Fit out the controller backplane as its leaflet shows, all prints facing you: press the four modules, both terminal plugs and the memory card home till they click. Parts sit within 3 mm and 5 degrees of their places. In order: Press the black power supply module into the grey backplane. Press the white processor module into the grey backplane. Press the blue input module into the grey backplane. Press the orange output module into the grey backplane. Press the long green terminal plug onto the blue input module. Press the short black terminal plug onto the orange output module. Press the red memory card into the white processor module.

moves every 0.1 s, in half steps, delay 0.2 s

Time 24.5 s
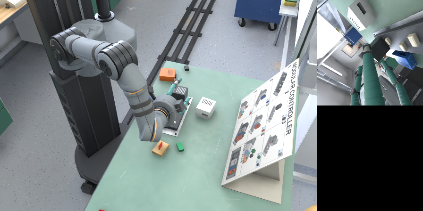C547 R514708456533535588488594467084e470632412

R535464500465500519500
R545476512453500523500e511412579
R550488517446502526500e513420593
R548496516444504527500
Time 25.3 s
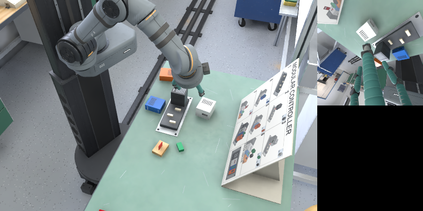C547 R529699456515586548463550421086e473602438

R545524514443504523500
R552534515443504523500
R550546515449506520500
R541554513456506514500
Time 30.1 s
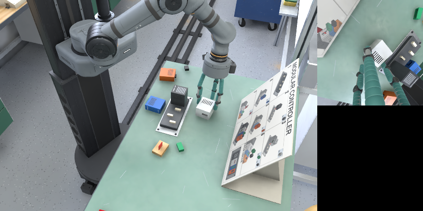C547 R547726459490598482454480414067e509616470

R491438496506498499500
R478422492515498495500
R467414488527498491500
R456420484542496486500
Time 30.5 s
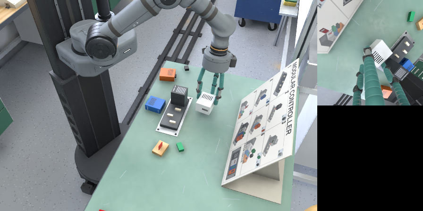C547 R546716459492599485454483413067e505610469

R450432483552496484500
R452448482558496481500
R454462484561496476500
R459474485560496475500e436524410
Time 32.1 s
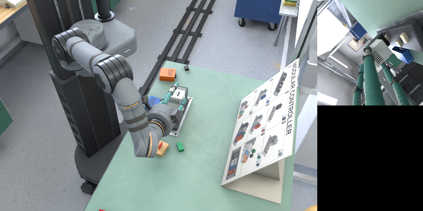C547 R511706448534521592493598481067e467639406

R500504502
hold
hold
hold
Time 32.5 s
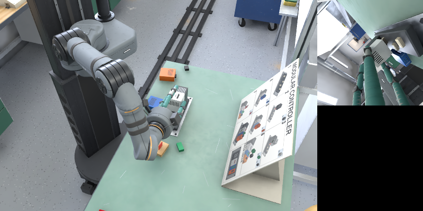C547 R511708449534521592493598481067e467642405

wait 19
R501506504
R503510507
R503510506
R500506502
R498506500
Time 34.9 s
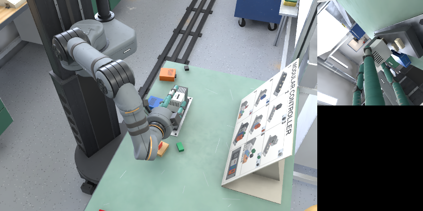C547 R511709449534521592493598481067e468643405

R498508500
R500510500
R500512500498500502500
R500516502
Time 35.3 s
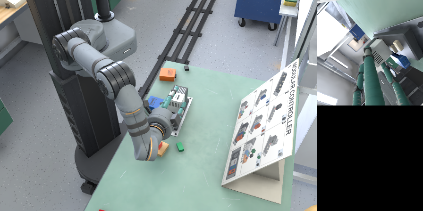C547 R511711450535521592493598481067e468644405

R500518502
R500520502496498501500
R500520502
R500518502
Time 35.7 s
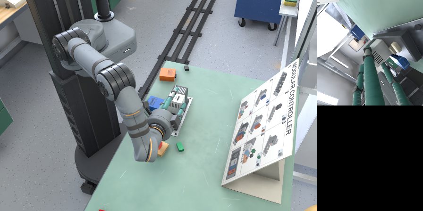C547 R512712449535520591492598481067e468646405

hold
R500508502
R500500502500498500500
hold
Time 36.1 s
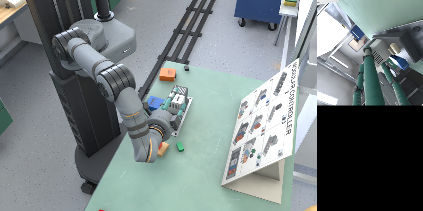C547 R511712449535520591493598481067e469646404

R502498502
hold
hold
hold
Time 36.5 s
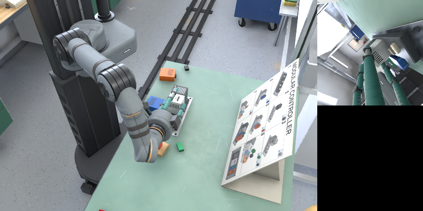C547 R511712450535520592493598481067e469646405

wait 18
R500498502500500500516
hold
hold
R500500500
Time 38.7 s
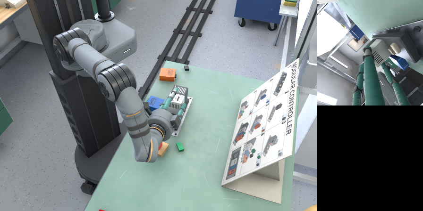C547 R511712450534521592493598481069e469646405

hold
hold
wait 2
R496496491
R492488479
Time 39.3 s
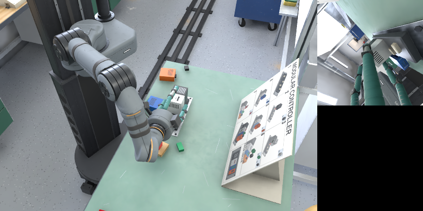C547 R512712450534520592493598481083e469646405

R486474466498500498500
R481464461493498495503
R475458474483496487503
R472458493472492479500
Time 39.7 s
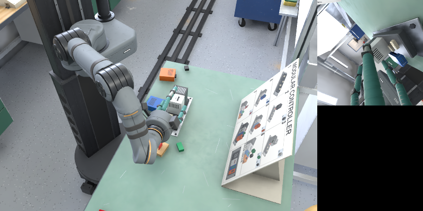C547 R510709446534521592493598480083e466644403

R469468510461488475500
R471480520454486474500
R472490526451482475500e463408564
R470496526447478477500e461412574
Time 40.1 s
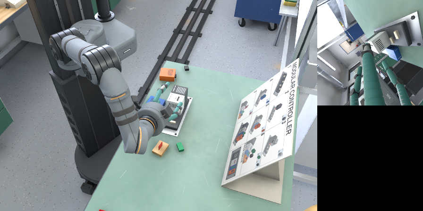C547 R504701443534535587508591460086e459628407

R470500526445476480500e464418578
R473502527446474482500e463424584
R475504527446470486500
R472506526447468489500
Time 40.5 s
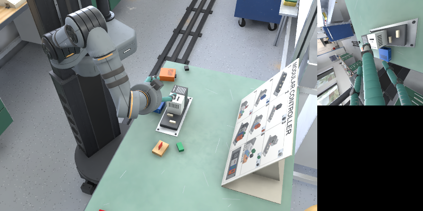C547 R498700448530562572531565431086e450608423

R472510526448466493500
R472512526448466495500
R474514525451464497500
R472516526453462501500
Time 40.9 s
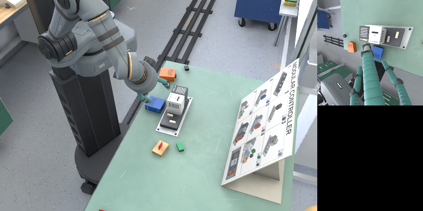C547 R492701454523585548553530421086e443594441

R472522526456460504500
R472530526458458506500
R474540525463458507500e521502545
R478546524469462506500e530514543
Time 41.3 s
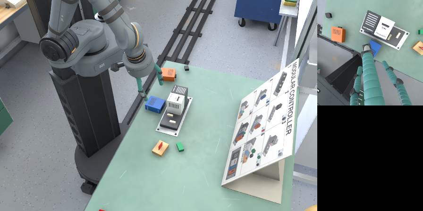C547 R486705460514597520575503434086e440588456

R483540517478474504500
R492530510489486504500
R496516503
R500506500
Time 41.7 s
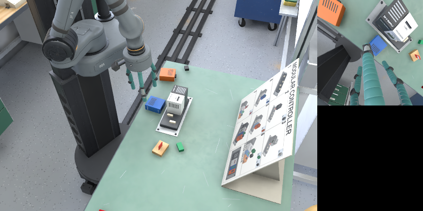C547 R481714465507600499590493458086e446590465

hold
hold
hold
R500510500
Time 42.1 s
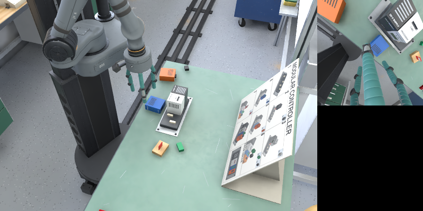C547 R481716466506600497591493460086e448591466

R502522498
R502536498
R504544499500500498500
R502542500
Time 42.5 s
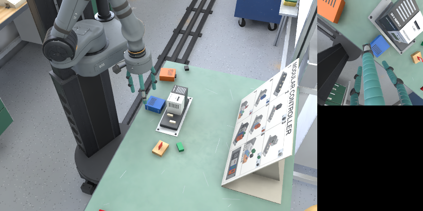C547 R481719466506600498591494460086e450592466

R500532500
R502522498
R502514500500500500460
R500508500500500500460
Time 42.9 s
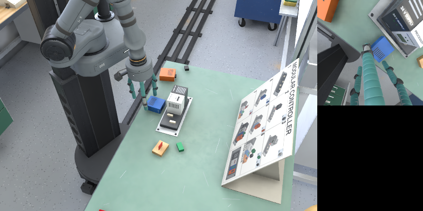C547 R481727465506600497591493460086e456598467

R500502500500500500460
R500500500500500500460
R500500500500500500460
R500500500500500500460
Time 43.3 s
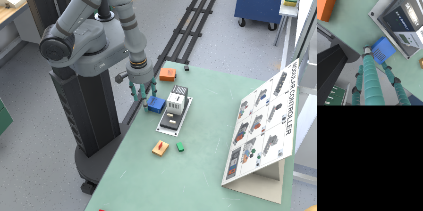C547 R481729465506600498591493460071e458600467

R500500500500500500460
R500500500500500500460
hold
hold
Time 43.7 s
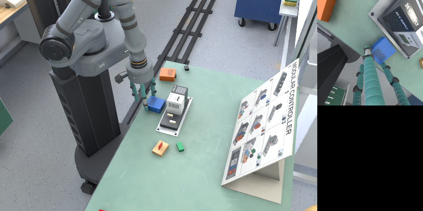C547 R482729465506600498591493460067e458600467

hold
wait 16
R498494500
R498486500
R492472501502502500500
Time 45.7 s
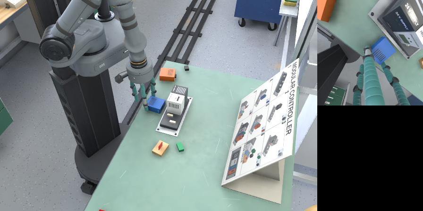C547 R481729465506600498591493460067e458600467

R486458503504506499500
R480448502509512496500e439464487
R477444498516520497500e419470482
R481448495524526496500e426480475
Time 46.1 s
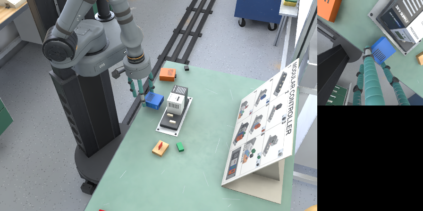C547 R479722466507600499590493457067e453594466

R494456491529530495500
R505462485536534495500
R510462480542538496500
R512466479546538497500
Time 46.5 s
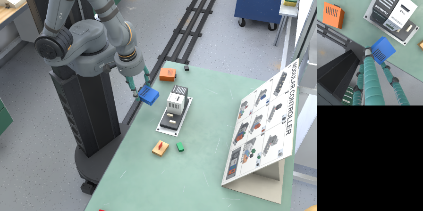C547 R476711464512598516579500438067e438589461

R516470479546536497500
R520476476549534501500
R522478476554530504500
R522480478554528506500
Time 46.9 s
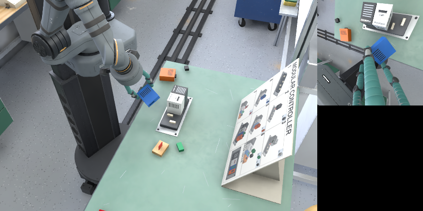C547 R479704460522587544559524423067e434592450

R524484477554526508500
R524486477553524512500
R526488477554522514500
R530492476554518516500
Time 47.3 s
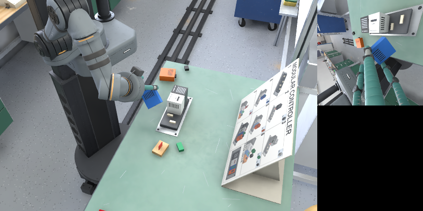C547 R484700454530564571540559430067e439602430

R534494473555516520500
R538498473553514523500
R542502472549512525500
R548512473546508526500
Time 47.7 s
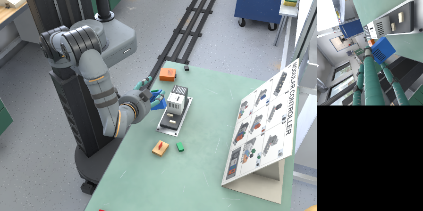C547 R491698448534535587522587456067e447619412

R554520474541506525500
R554526482530504521500
R545528490519502513500
R531524494510502508500
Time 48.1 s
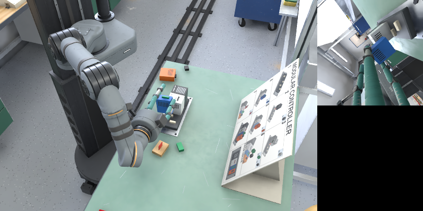C547 R502701442534511593503599487067e458641402

R520516498
R508508501
hold
hold
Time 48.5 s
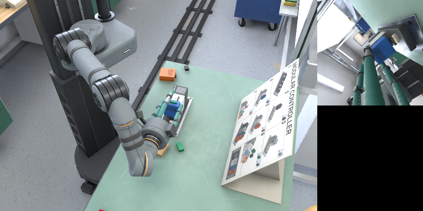C547 R508705440535507594498600494067e463652400

hold
hold
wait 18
R503506504500502500500
R505510507500502502500
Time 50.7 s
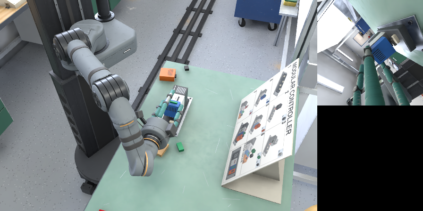C547 R508705440535507594498600493067e464652400

R503508507
R503506504
R500508500
R500510498
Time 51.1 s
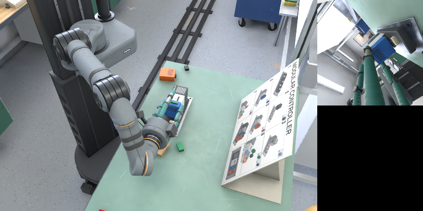C547 R509707441535507593497600494067e464653401

R500510500498500498500
R500512500496500499500
R500514500
R502518500
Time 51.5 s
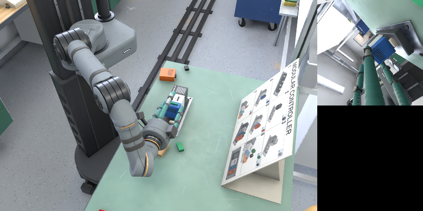C547 R508708441536507593497600494067e464654401

R502520500
R500520500494500499500
R500516500
R502514500
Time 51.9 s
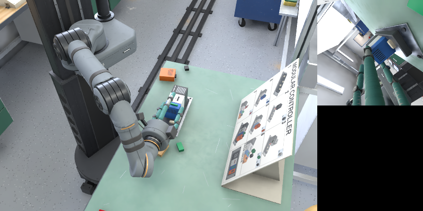C547 R509710441536507593497600494067e464656400

R502506500498500500500
R502498500500500500500
hold
R502496500
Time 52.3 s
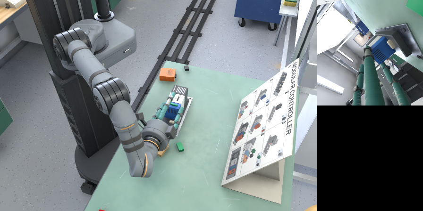C547 R508710441536507593497600493067e464656400

hold
hold
hold
hold
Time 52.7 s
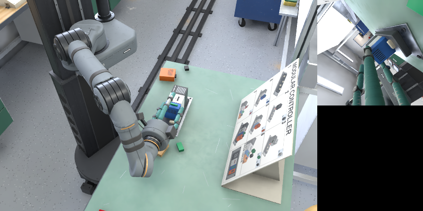C547 R508710442536508593497600493067e464655400

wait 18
R502496500500500500516
hold
hold
hold
hold
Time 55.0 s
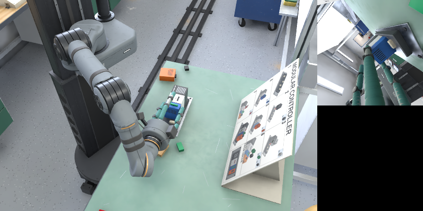C547 R509709441536508593497600493073e464655401

R498502500
hold
hold
hold
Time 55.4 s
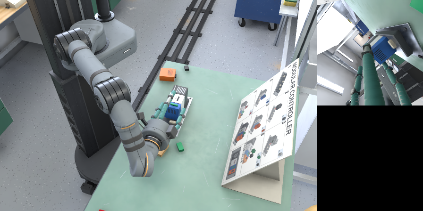C547 R509709442536508593497600493083e464655401

R496496491
R492488479
R488476466500500502500
R485466462501500504503
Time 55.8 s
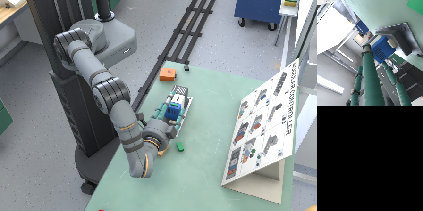C547 R508708440536508593497600493083e464655400

R488454482496500513500
R493446507494500523500
R501452536490502532500
R504464554485504541500e497392549
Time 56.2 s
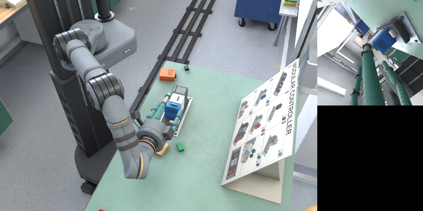C547 R505700435535512593490599491086e460649399

R506474566480504546500
R507482570477506549500
R510492573473510552500
R510496573469514553500
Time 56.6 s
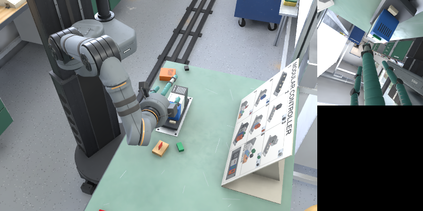C547 R506693447531534588459589480086e460625409

R507500572464516549500
R507504570464516547500
R509506568463520543500
R508508566463522541500
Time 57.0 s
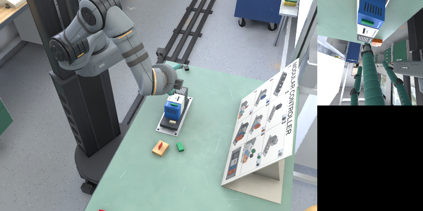C547 R508692463521565573426560468086e461603430

R505512562464522537500
R505514558465522533500
R506514556467524529500
R506514556468524526500
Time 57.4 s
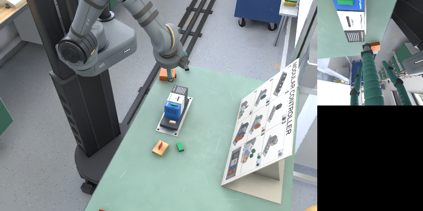C547 R510695477509586549408526471086e462591450

R506518556470526524500
R507524558470528522500
R507532562467530520500e551512568
R510542563468532516500
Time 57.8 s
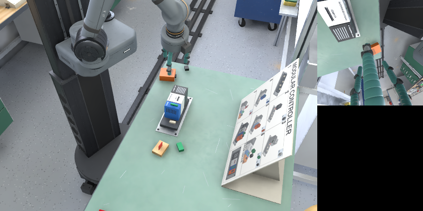C547 R512698489498596527401502485086e468588464

R507554560472530513500
R506562552478526510500
R502552534485516505500
R499536516492508501500
